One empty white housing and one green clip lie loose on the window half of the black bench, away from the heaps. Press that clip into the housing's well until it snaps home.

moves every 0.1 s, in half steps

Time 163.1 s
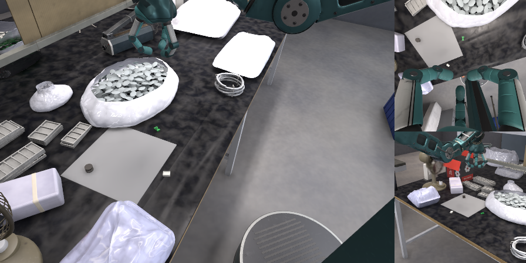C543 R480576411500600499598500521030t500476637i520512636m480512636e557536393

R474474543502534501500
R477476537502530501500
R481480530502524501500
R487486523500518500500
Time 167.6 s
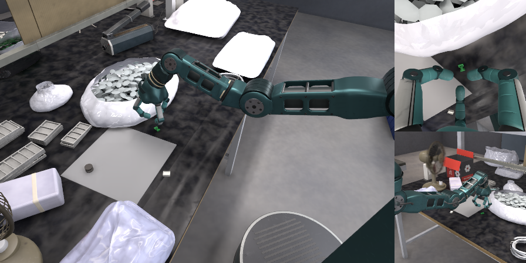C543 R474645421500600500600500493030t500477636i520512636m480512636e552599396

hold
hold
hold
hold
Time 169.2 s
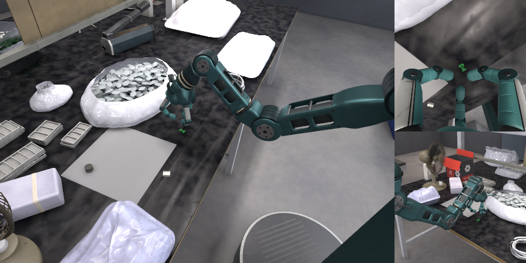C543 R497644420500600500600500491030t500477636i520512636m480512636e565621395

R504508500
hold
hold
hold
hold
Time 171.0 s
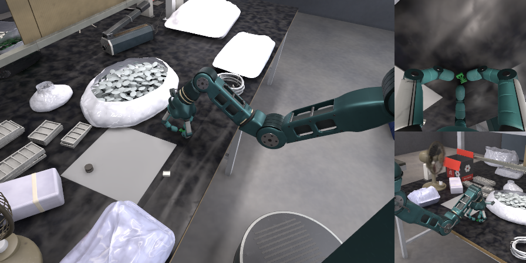C543 R498658420500600500600500491026t500479636i519511636m481511636e570627392

Ri496498500m504498500
Rt500504500i496498500m504498500
Ri496498500m504498500
Rt500504500i496498500m504498500
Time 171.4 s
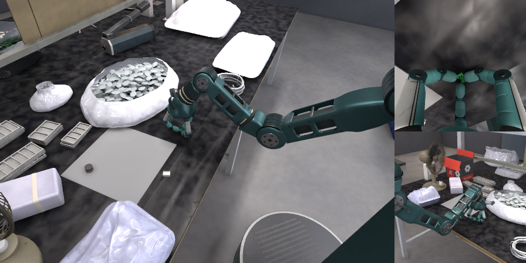C543 R498658420500600500600500491016t500484637i514508636m486508636e570627392

Rt500504500i496498500m504498500
Rt500504500i496498500m504498500
Rt500501498i497498498m503498498
Rt500505495i491495493m509495493
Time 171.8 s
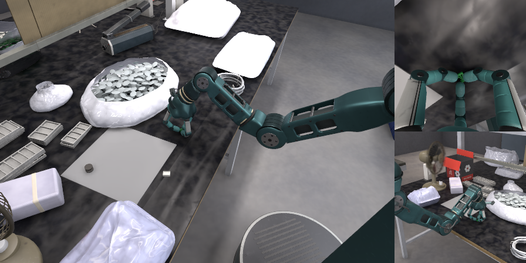C543 R498657420500600500600500491013t500485637i513507637m487508637e570627393

Rt500509492i486492488m514492488
Rt500510492m515492487
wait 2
R500492500
R500484500t500510493
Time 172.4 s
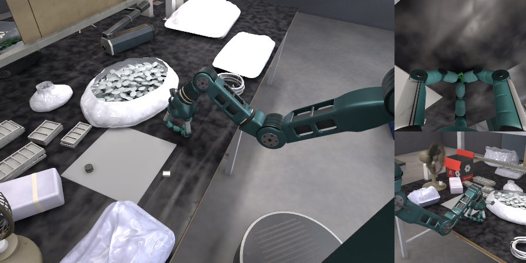C543 R498657420500600500600500491013t500485636i513507637m487508637e569627393

R499474497
R499468493500496500500
R495462476500490500500
R491458456500484500500
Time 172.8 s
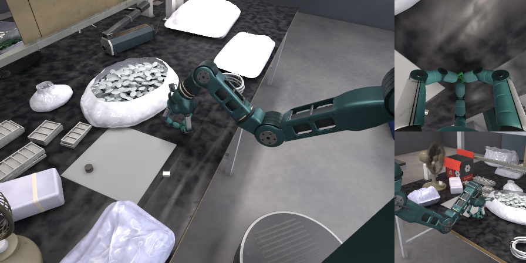C543 R497651417500600500600500494013t500485636i513507637m487508637e567625393

R486462432500476500500
R481470416500470500500
R480480409500466500500
R480486406500466500500
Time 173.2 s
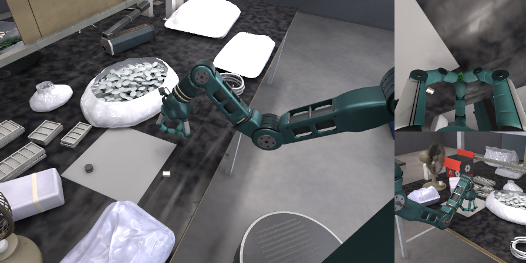C543 R494644401500600500599500515013t500485636i513507637m487508637e563623386

R480492406498466499500
R480496409498466499500
R482498418500470500500
R485500429499474502500
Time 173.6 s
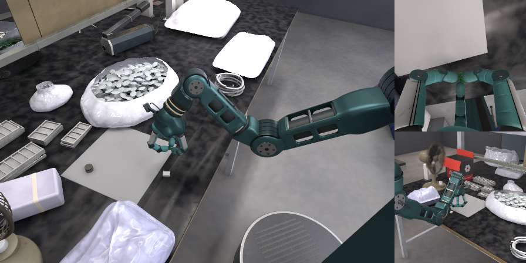C543 R490643381500600501592499538013t500485636i513507637m487508637e560622378

R488504440499478502500
R490506453500484500500
R493508471498490499500
R497510485498494499500
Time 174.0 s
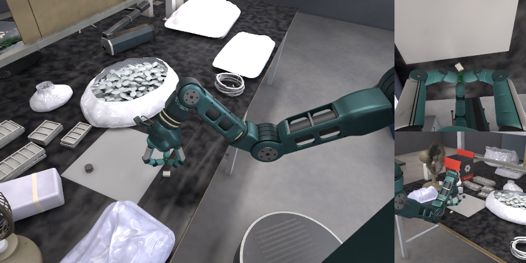C543 R487644371500600500587500550013t500485636i513507637m487508637e559621374

hold
hold
R500500500
R500500500
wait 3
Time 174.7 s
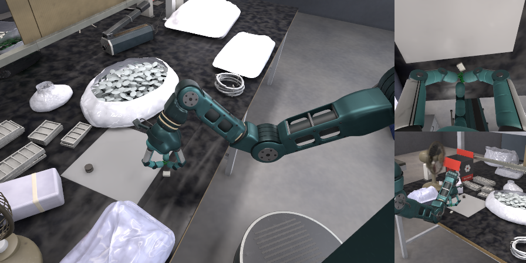C543 R487645370500600500586500551013t500485636i513507637m487508637e559621373

R502502501495500497500
R503506499490500494500
R503512499483500490500
R501518498479502488500
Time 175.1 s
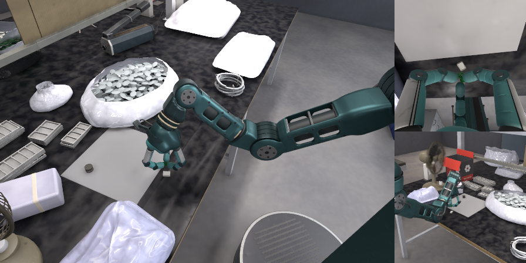C543 R488646370505600493586500551013t500485636i513507637m487508637e558620375

R503526499483502490500
R503532499488502493500
R503532499493500496500t500509494i485492488m515491486
R500526500
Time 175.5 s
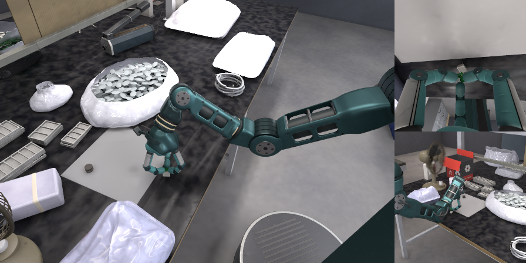C543 R488652369510598483587499550013t500485636i513507637m487508637e558620378

R500518500
R500512500
R500506500
R500504500
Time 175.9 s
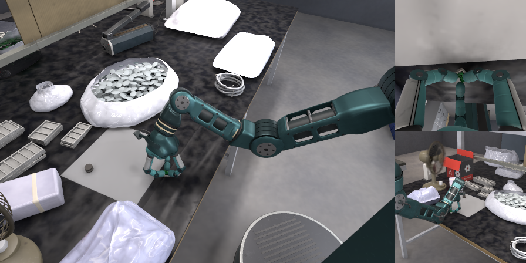C543 R488655369510598483587500550013t500485637i513507637m487508637e559621378

R496502500
R493502501
R493502505
R498502508
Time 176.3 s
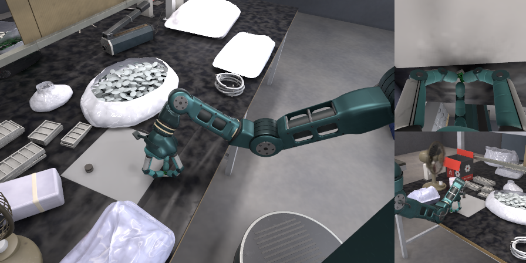C543 R487656370510598483587500550013t500485637i513507637m487507636e558620378

R499500506509500505500
R502502501519498511500
R502504497523498516500
R502504497522500515500
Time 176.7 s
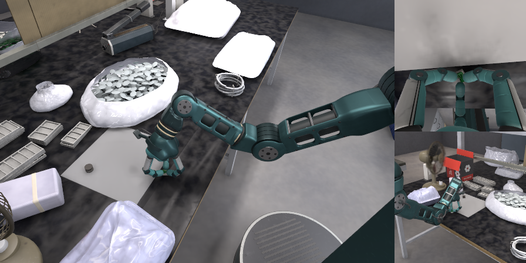C543 R487656370504600494586500551013t500484638i513507636m488507636e561623375

R501504498514500508500
R500502500
Rt500511492m514492488
R500502500500500500500
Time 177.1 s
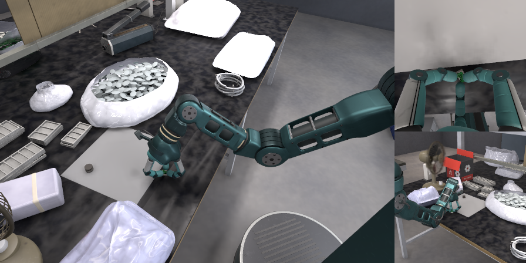C543 R487656370500600500586500551013t500484638i513507636m488507636e562625373

hold
hold
Rt500508494i489494492m511494492
R500500500t500503498i496498497m504498497
Rt500499500i501500500m499500500
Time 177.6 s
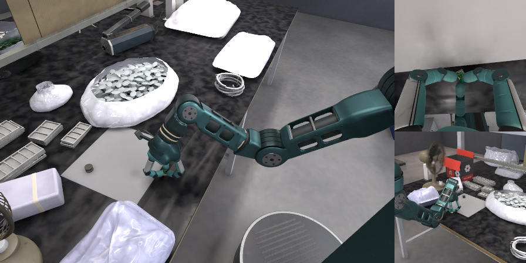C543 R487656370499600500586500551013t500484638i513507637m488507636e563625373

R499498502t500498500i501501500m499501500
R499494502t500497500i502501500m498501500
R500492500t500496500i504502500m496502500
R500492500
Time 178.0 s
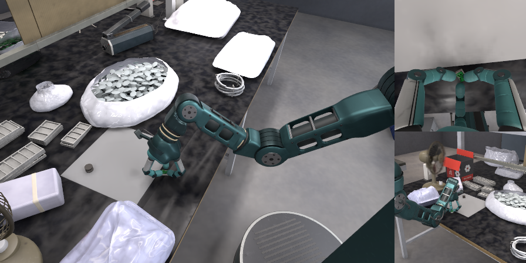C543 R487655371500600500586500551018t500481637i515508636m486508636e562625373

R500494500t500499499
Rm499501501
hold
hold
R499500502t500505500i496498500m504498500
